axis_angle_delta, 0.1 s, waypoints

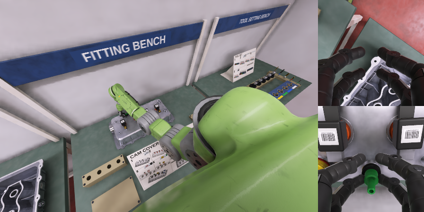R 632 -136 103, 0 0 -100, 14 99 0, 13, tips 19 -15 147, 18 14 146, -18 16 147, -18 -16 147. L 153 491 167, 0 0 -100, -41 91 0, 16, tips 18 16 147, 18 -16 147, -18 -16 147, -18 17 147. Base. Head -38 52. Camera 94 -45 814, 49 -38 -78, -61 -79 0

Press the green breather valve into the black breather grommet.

right position: -0.1 0.0 -0.5; rotation: 0.20 -0.41 -0.89 0.4; gripper: 1.3; thumb: 0.0 0.1 0.0; index: 0.0 0.0 0.0; middle: 0.0 -3.5 -1.8; ring: 0.0 3.5 -1.9
left position: -0.1 -0.1 0.0; rotation: 0.11 -0.19 -0.97 0.9; gripper: 1.7; thumb: 0.0 0.0 0.0; index: 0.0 0.0 0.0; middle: 0.0 0.0 0.0; ring: 0.0 0.0 0.0
base: 0.0 0.0 0.0
head: 0.5 0.0
